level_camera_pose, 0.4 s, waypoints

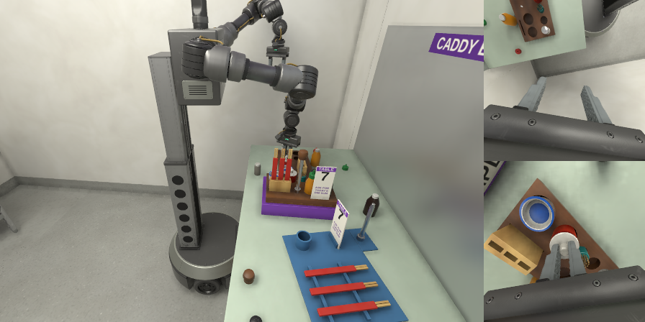R 238 601 1061, 0 100 0, -81 0 58, 14. L 189 225 1337, 1 100 -1, -86 1 51, 60. Base. Camera 1507, 0 51 86, 100 0 0
R560650515500600500419500558014 L547556584501600499414501551060 B500500500

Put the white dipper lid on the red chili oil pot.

R560652515500600500419500559000 L548556584501600499414501551060
